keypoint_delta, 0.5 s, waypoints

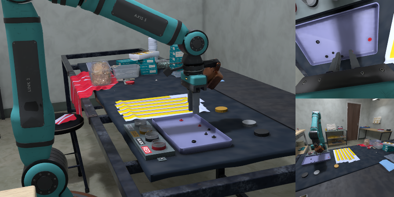R 136 385 1223, 0 100 -1, -28 1 96, 26. Camera 464, -1 27 96, 100 5 0

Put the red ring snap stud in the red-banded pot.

R523538531501501501501500501
